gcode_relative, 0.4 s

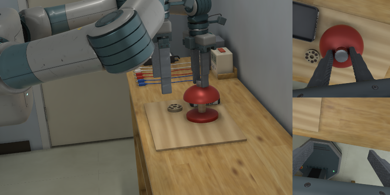R 499 -211 1021, 0 0 -100, 0 -100 0, 128. L 676 101 895, 0 0 -100, 34 -94 0, 39. Camera 320 -1409 1423, 10 93 -35, 99 -14 -8

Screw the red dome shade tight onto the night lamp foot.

T2 G91 G1 X0.8 Y0.2 Z-1.7 A0.1 B0.0 C45.0 S38.8
